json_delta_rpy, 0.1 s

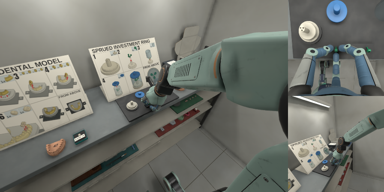R 422 -87 34, 45 1 -89, -44 -87 -23, 17, tips 0 -16 147, 15 9 146, -14 9 146. Base. Camera 79 165 462, 64 -40 -66, -53 -85 0

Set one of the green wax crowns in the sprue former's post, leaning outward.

{"arm": {"grip": 0.08, "thumb": {"thumb_x": 0.0, "thumb_y": 5.0, "thumb_z": 0.0}, "index": {"index_x": -4.0, "index_y": -2.2, "index_z": 0.0}, "middle": {"middle_x": 4.1, "middle_y": -2.1, "middle_z": 0.0}}}
